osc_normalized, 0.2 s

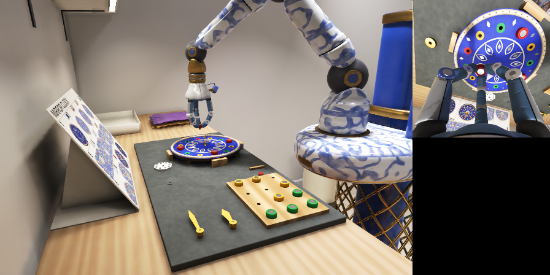R 454 -269 933, 0 1 -100, 6 100 1, 15, tips 0 -17 146, 13 8 146, -12 7 146. Base. Camera 741 656 1176, -30 -91 -29, -94 33 -4

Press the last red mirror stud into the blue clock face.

[0.001, -0.175, -0.085, 0.000, 0.000, 0.000, 0.99, 0.000, 0.000, 0.000, 0.007, -0.007, 0.001, 0.000, 0.000, 0.000, 0.000, 0.000, 0.000]
